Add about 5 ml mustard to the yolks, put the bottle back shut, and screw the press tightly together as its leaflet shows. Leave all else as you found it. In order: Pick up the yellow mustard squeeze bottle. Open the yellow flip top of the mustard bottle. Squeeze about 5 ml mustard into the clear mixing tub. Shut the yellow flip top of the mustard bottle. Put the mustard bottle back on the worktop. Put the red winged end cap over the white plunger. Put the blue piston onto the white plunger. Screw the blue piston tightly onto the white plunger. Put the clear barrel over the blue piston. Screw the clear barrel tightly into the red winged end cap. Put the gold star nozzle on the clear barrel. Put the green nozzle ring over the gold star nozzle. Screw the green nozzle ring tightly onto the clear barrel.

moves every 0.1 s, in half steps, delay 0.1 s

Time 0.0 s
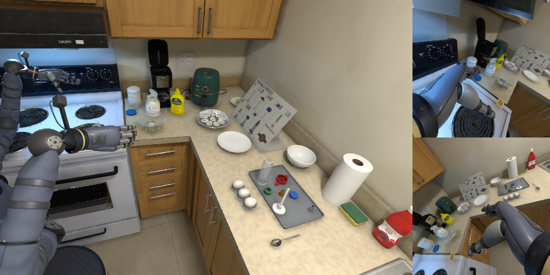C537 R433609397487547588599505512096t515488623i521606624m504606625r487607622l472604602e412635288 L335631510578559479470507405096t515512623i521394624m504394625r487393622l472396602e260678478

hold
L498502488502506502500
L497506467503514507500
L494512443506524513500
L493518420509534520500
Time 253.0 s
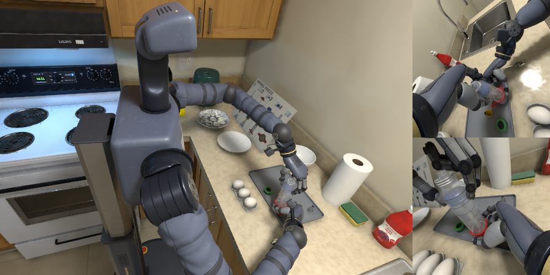C537 R596689392470556578593500536031t516516624i516578626m506545563r490543556l478542551e531659290 L595661393501600500439500579037t515479624i524427625m506426625r490458556l478459551e534608478

L502502500500552502500
L502502500498552500500
L502502500498544498500
L502500500500532500500
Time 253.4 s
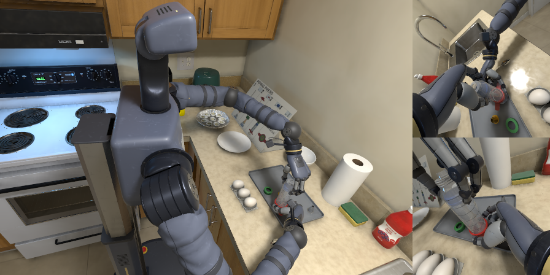C537 R596689392470556578593500536031t516516624i516578626m506545563r490543556l478542551e531659290 L595661393500600500472500596037t515479624i524427625m506426625r490458556l478459551e536611474

L502500500500518500500
hold
hold
hold
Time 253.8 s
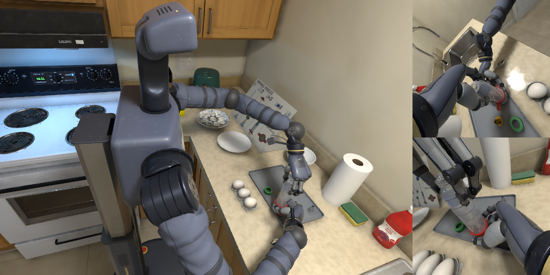C537 R596689392470556578593500536031t516516624i516578626m506545563r490543556l478542551e531659290 L595661393500600500479500598037t515479624i524427625m506426625r490458556l478459551e536612473

hold
L502500500500512500500
L502502500500526500500
L502502498500538500500e514500472
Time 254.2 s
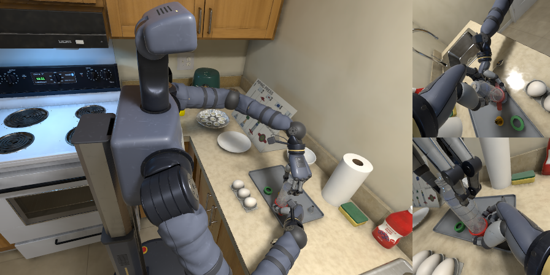C537 R596689392471556578593500536031t516516624i516578626m506545563r490543556l478542551e531659290 L595661394500600500492500600037t516479624i524427625m506426625r490458556l478459551e537612471

L500500498500546500500
L500500500500548500500t499475494i498512498m500512497r500499500
L502502500500548500500
L500502498500542500500
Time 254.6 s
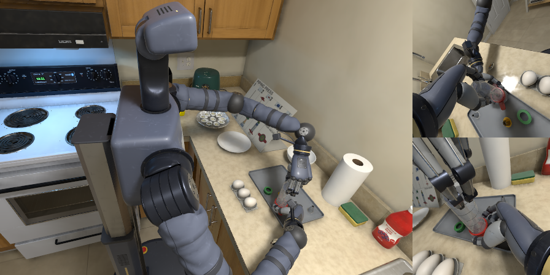C537 R596689392471556578594500535031t516515624i516577626m506545563r490543556l478542551e530659290 L595661394500600500523500597037t518479624i523426625m506426625r490457556l478459551e541612463

L500500498500532500500t495476493
L500500500500518500500
Lt493477494m500510497
hold
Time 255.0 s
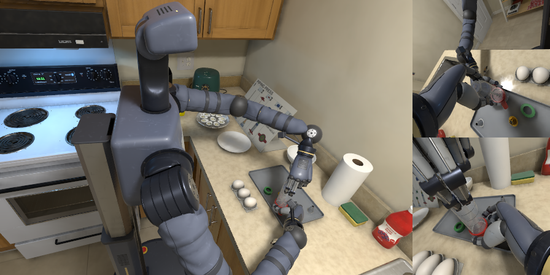C537 R596689392471556578594500535031t516515624i516577626m506545563r490543556l478542551e530659290 L595661393500600500537500593037t519479624i523426625m506427625r490457556l478459551e542612458

hold
Lt493478494i500511498m501510497
hold
Lt492479494
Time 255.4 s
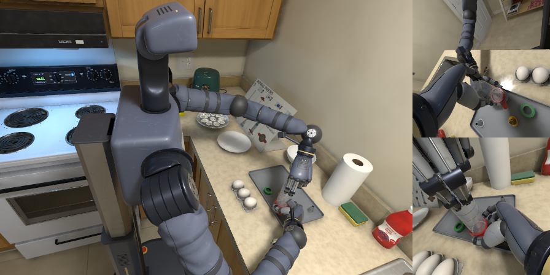C537 R596689392471556578594500535031t517515624i516577626m506545563r490543556l478542551e530659290 L595661393500600500536500593038t518479624i523427625m506427625r490457556l478459551e542612458

Lm501509497
Lt496489498i500505499m500505499
L500500500500504500500t501500500i499500500m499500500
Lt500501500i500498500m500499500
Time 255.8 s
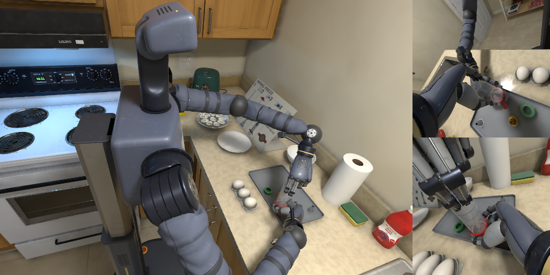C537 R596689392471556578594500535031t517515624i516577626m506545563r490543556l478542551e530659290 L595661394501600500537500593039t518480625i523426625m506426626r490457556l478459551e542612458

Lt500502500i500497500m500497500
L502500500500486502500t499503500i500496500m501496500
L502500500500462502500t498508500i500493500m500492500r500501502l500501501e486498538
L500500502500438500500t497508500m500494500r500500504l501503503
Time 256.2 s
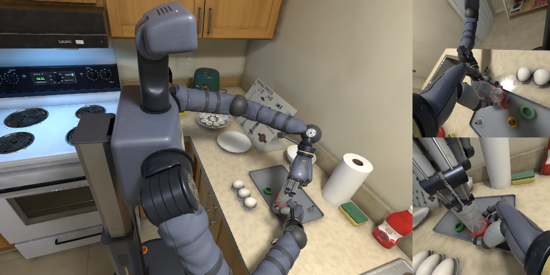C537 R596689392471556578593500536031t516515624i516577626m506545563r490543556l478542551e530659290 L595661393500600500524500597048t518484625i523422625m506422626r490457556l478459551e541612462

L500500502500418498500t497505500i501496500r500501504l501502505
L500500502498412500500t498501500r500502506l500501503
L498500500498418500500r500502505l500500502e476472553
L498500498498424500500t499497500i500502500m500502500r500501505l500500504
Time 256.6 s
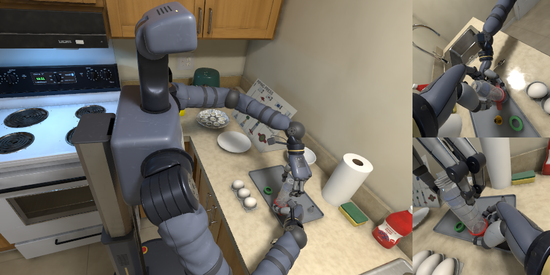C537 R596689392470556578593500536031t516515624i516577626m506545563r490543556l478542551e531659290 L595661394500600500463500593056t516489625i524418625m506418626r490459563l478461555e536609475

L500500498498430500500t499489500i500510500m500510500
L500500498500436500500t500488500i500512500m500512500r500500502
L502498500500456500500t500498500i500501500m500501500
L502498500498482500500t501493499i500502500m500503499r500500499l500500499
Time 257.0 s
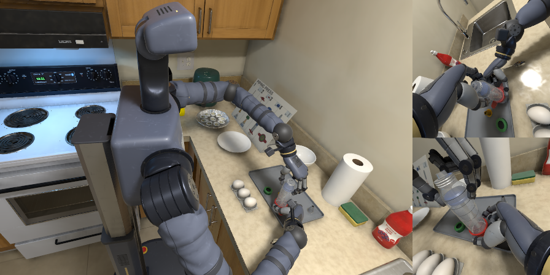C537 R596689392470556578593500536031t515516624i516577626m506545563r490543556l478542551e531659290 L595661393500600500427500568041t514482625i524426626m506425626r490460566l478461559e535605478

L502500500t502485497i499505499m500506498r500500497l501500498
Lt502479495i499511498m500511497l501499497
Lr500500497
L500500500500502500500t502476494i499513497m500513496r500500497l501499498
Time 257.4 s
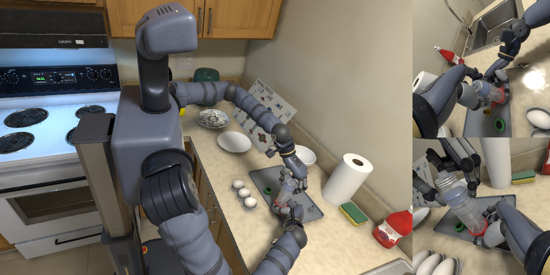C537 R596689392470556578593500536031t515515624i516577626m506545563r490543556l478542551e531659290 L595661393501600499426501567038t514479624i524426625m506426625r490459563l479460556e535605478

L500502500502512500500t503475493i498514497l500500498
L500502500502524500500r500500497l500500498
L500502500500536500500t502474493r500500497l500500498
L500502500500540502500l500499498
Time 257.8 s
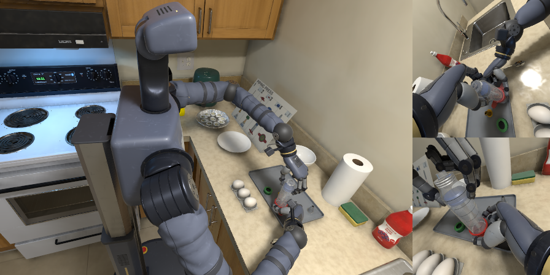C537 R596689392470556578593500536031t516515624i516577626m506545563r490543556l478542551e531659290 L595661393501600500438500578037t518479624i523426625m506427625r490460560l479460554e535605478

L500502500500536502500t498475493r500499497l500499498
L498502498500526500500t495475493m500510497l500499498
L498502498500514500500
Lt491476493i500513497r499499499l500499499
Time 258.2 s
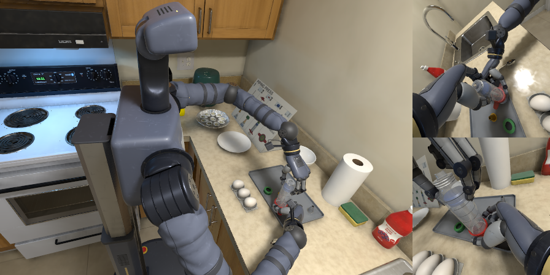C537 R596689392471556578594499535031t517514625i516576625m506545563r490543556l478542551e530659289 L595661393500600500453500588037t521479624i523426625m505429625r490459557l479459552e535607477

hold
Lt490476494r499499499
hold
Lt489477494i500512498m501509498r500499499
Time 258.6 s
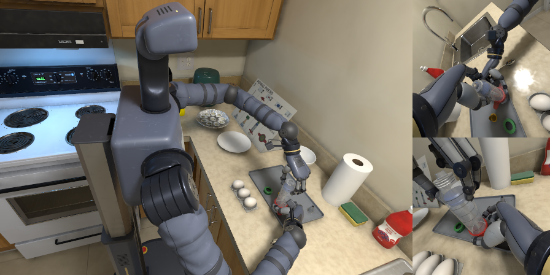C537 R596689392472556578594499535031t517514625i516576625m506545563r490543556l478542551e530659289 L595661393500600500453500588037t520479624i523426625m505429625r490458556l478458551e535607477

hold
Lt488478494i500511498m502508498
Rt497517497i501485497 Lt495484496i500509498m501506498
Rt499506500i500495500 Lt497495499i500503499m500502499
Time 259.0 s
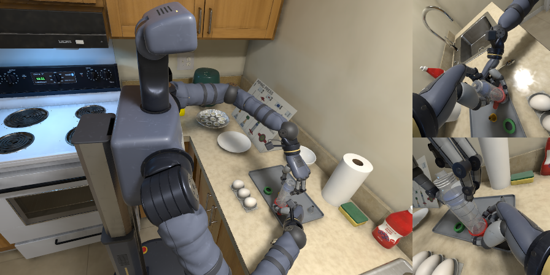C537 R596689392472556578594499535031t517514625i515576625m506545563r490543556l478542551e530659289 L595661393500600500453500588037t519479624i524426625m505428625r490457556l478458551e535607477

Rt500499500i500501500 Lt501501500i500499500m500499500
Rt500498500i501503501 Lt500502500i499498500m500498500
Rt499497500i500503500 Lt500503500i499497500m500497500
Rt499496500i500504500 Lt499504500i500496500m500496500
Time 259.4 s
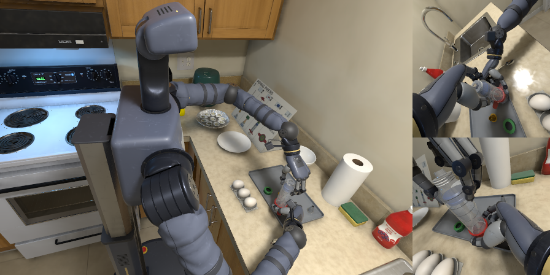C537 R596689392470556578593500536036t518511625i515580626m506545563r490543556l478542551e530659290 L595662393500600500454500589043t520482624i523423625m505425625r490457556l478458551e535607476

Rt499497500i500504500m500499505r500498504l501498504 Lt497507500i500494500m501492500r500502504l501502502
Rt498499500m500498507r500499504l500499503 Lt497505500i500496500m501494500r500501504l500501503
Rt498501500m500499509r500498507l501498506 Lt497503500r500502507l501502506
Rm500500506 Lt498501500l500501505
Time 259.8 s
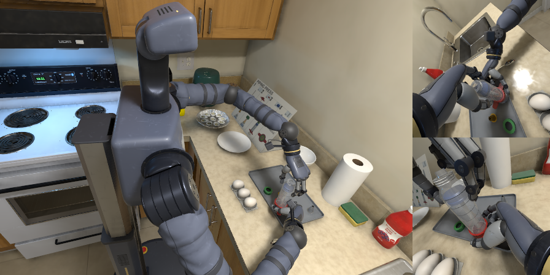C537 R596689392470556577593500536039t516509625i515583626m506543570r490541560l478540554e531659290 L595662393500600500454500589054t517488625i523419625m506419625r490459560l478460554e535607476

R500498498t499496500i499505500m500501504r500500504l500500503 L500494500t498503500i500498500m501498500r500500504l500501502
R503492492i500505500r500500502l500500502 L500474500r500500502l500500502
R506484485r500500502l500500502 L500452502t499502500i500498500r500500502
R508474475m500500501 L500436500m500499500e501462504
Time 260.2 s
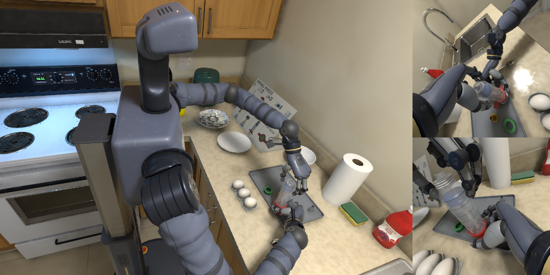C537 R596688391470556577593500536045t515506625i515588626m506544573r490541564l478539558e531658288 L595656393500600500454500589058t515490625i524417625m506417625r490459564l478461558e535605477

R511466467r500500502 L502434500t500495500i500505500m500504500r500500502l501500502
R518450456504498501500l501500501 L516460500t500488500i500512500m500512500
R524434449506494503500 L536496501t500488500i500512500
R528424445507492505500 L557534508t500499500i500501500m500501500
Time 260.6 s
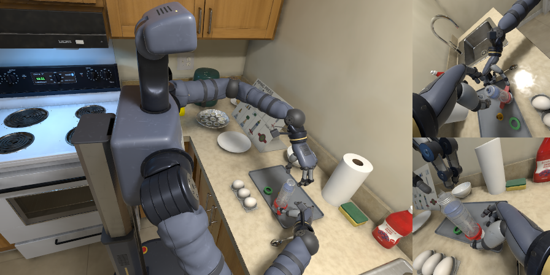C537 R600677381469554578593500537046t515505625i515588626m506544574r490541566l479539560e532653282 L599648394500600500454500589040t515481625i524427625m506426625r490459566l479461560e537601475

R530422448511492506500 L566564522t500493499i500503500m500502500r500500498l500500499
R524434457509492505500 L538582544t500500499i500499500m499500500r500501500l500501500
R514450472506494503500 L501588565t500492498i500506499m500506499r500500499l500500499e478544529
R504472486 L481588578t500499500i500502500m500503500r500500501l500500501e465538547
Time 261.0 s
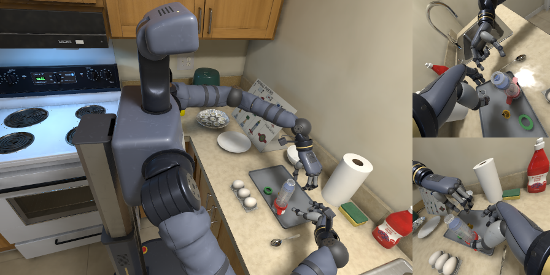C537 R605662372463548579591500542046t515505625i515588626m506544574r490541566l479539560e535648279 L607664402499600500454500589035t515478624i524428625m506428625r490460566l479461559e536610474

R498490498502500500500 L475584575500502498500t500496500i500502500m500502500r500500499l500499500
L482572552t501490499i499505500m500504499r500500497l500500498
L492556525t500500501i500501500m500501500r500501500l501500500
L499530508t499503501i500499501m500499501r500500501l500500501
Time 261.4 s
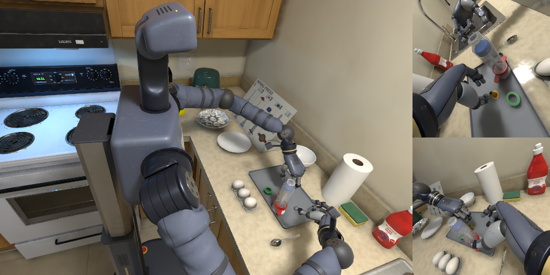C537 R605661372463547580591500542046t515505625i515588626m506544574r490541566l479539560e535648279 L603680414500600500455500589023t516470623i523433625m506432624r490460564l479461558e530618480

Li501497500m500498501
L498500500
Lt500501500
hold
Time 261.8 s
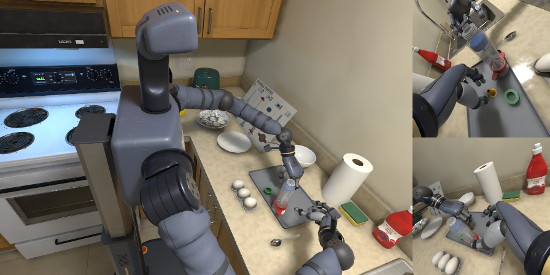C537 R605661371463547580591500542046t515505625i515588626m506544574r490541566l479539560e535648279 L603681414500600500455500589031t515476625i524430625m506430625r490460566l478461560e530619480

hold
hold
hold
R500500500
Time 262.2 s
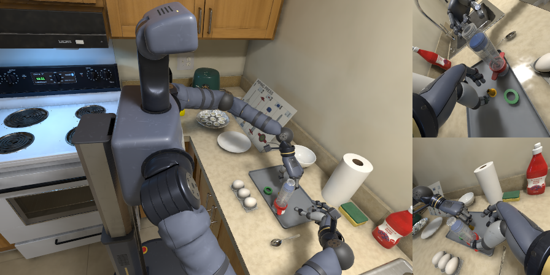C537 R605661371463547580591500542046t515505625i515588626m506544574r490541566l479539560e535648279 L603681414500600500455500589031t515476624i524430625m506430625r490460566l478461560e530619480

hold
L500506500
L500518500500498502500
L500528500
